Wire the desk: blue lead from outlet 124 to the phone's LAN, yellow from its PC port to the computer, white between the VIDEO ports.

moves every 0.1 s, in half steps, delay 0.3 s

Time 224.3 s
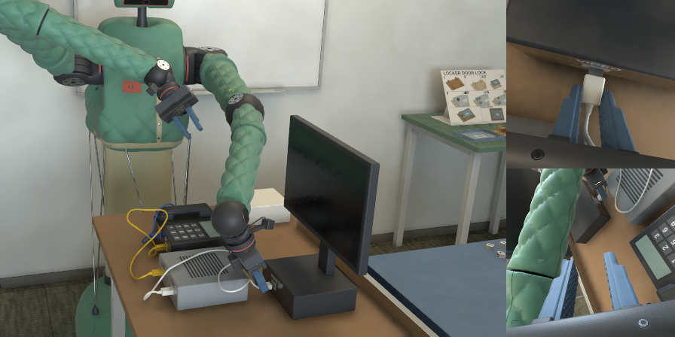C518 R463621687554562443423563495029e318538713 L514698615541590516536500407019e497612729

hold
L512496510
L517496511
L519496512
L521496514
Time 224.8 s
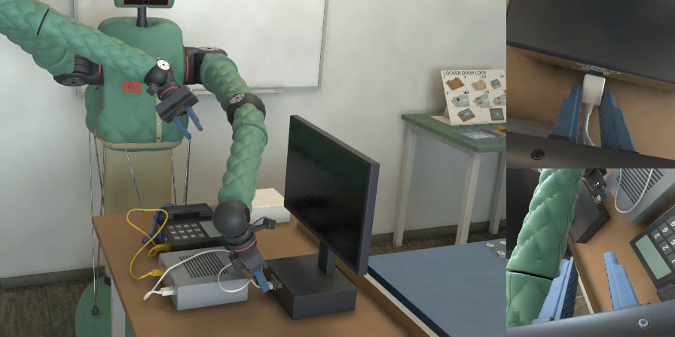C518 R464621687554562443423563494029e318538713 L515698615540590516536500407019e498612730

L521496514
L519496512
hold
hold
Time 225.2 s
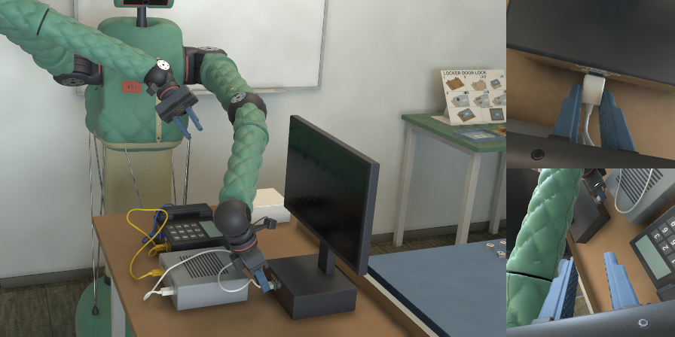C518 R464621687554562443423563495029e318538713 L516698615540590516536500407019e499611730

L512496510
L507496507
L503496505
L501496506
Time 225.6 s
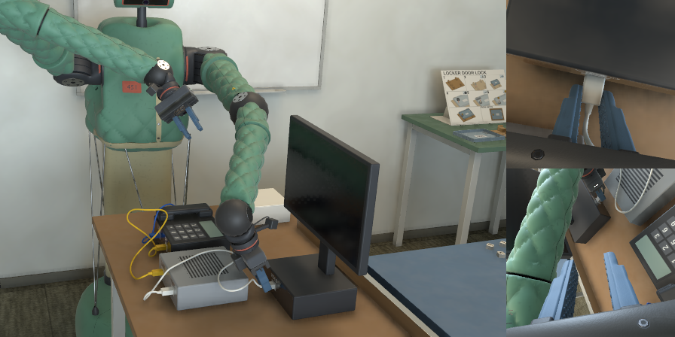C518 R464621687554562443423563495029e318538713 L516698615540590516536500407019e500611730

hold
hold
L504494507500500500517
hold
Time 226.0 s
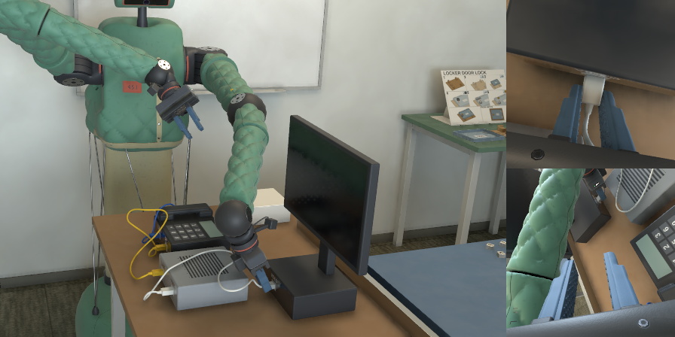C518 R464621687554562443423563494029e318538713 L516698615541590516536500407019e498612730

hold
L501494506498500498500
hold
hold
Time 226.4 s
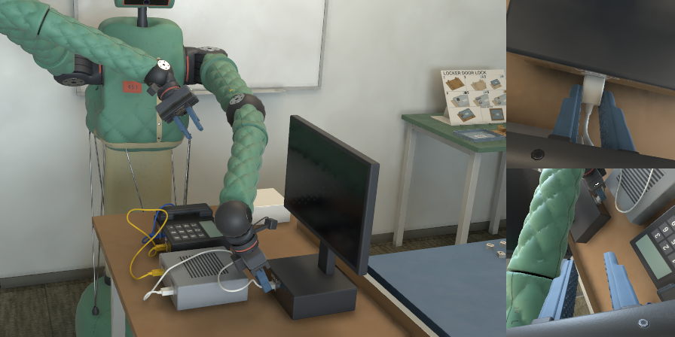C518 R464621687554562443423563494029e318538713 L516698615541590517536501407020e497613730

L496488509
L489472504
L480448502
L467422501
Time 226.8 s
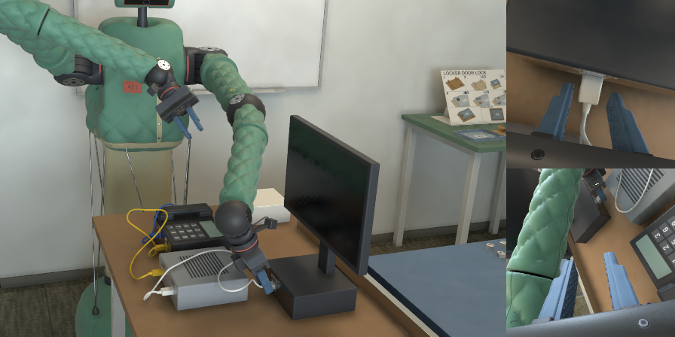C518 R464621687554562443423563494029e318538713 L516698615541590516537500407036e497612730

R501498504500500500540 L464406512500500500534
R501496504500500500540 L464406532
R501496504500500500540 L473416546
R503498504500500500531 L476426550e526446515
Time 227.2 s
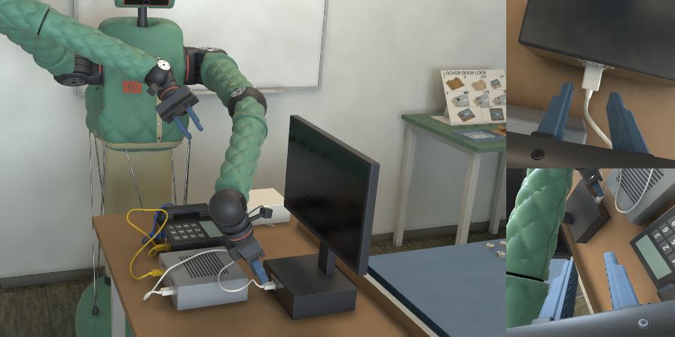C518 R464622687554562443423563494029e318538713 L512688614541590516536500407036e498605729

L482444542
L488462529
L493478518
hold
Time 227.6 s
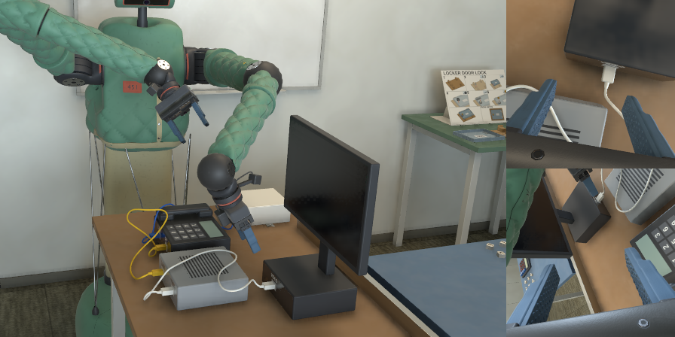C518 R464621687555562443423563495070e318538713 L505670622542590515536499407070e509586734

L499496504
hold
hold
hold
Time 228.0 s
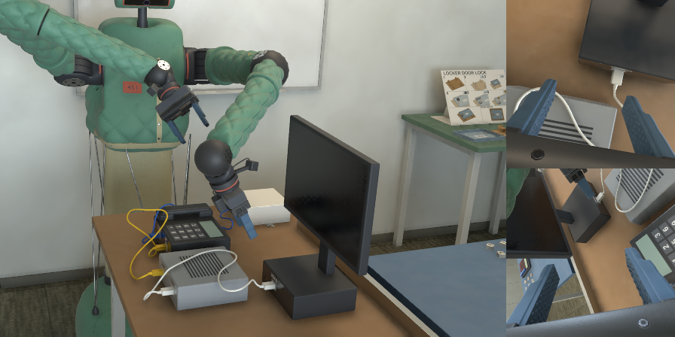C518 R464622687554562443423563495070e318538713 L503665626541590516536500407070e513581737

hold
R498496502
hold
hold
hold
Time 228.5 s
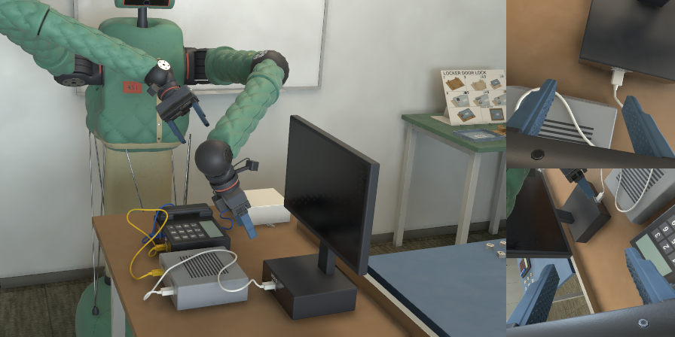C518 R464621687554562443423563495070e318538713 L503665626541590516536500407070e513581737

hold
hold
hold
hold
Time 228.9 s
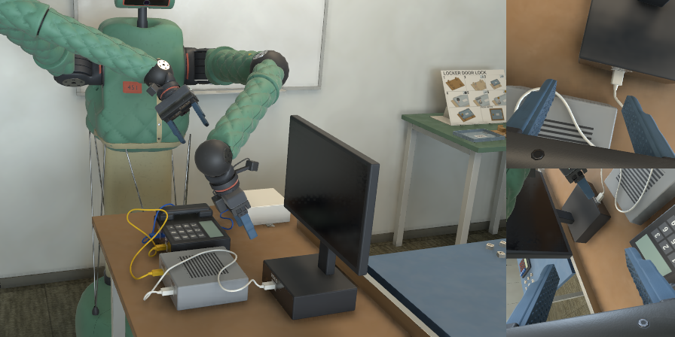C518 R464621687554562443423563495070e317538713 L503665626541590516536500407070e513581737

hold
hold
hold
hold
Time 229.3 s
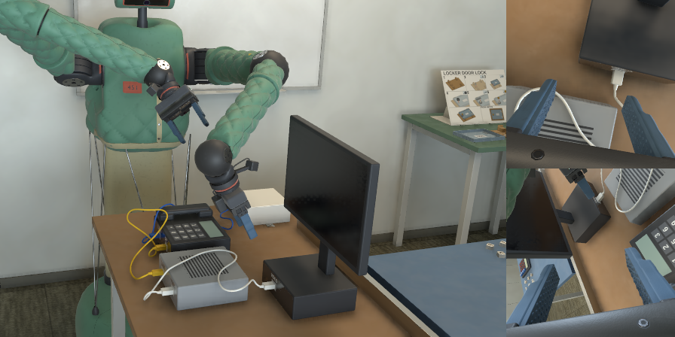C518 R464621687554562443423563495070e317538713 L503665626541590516536500407070e513581737

done
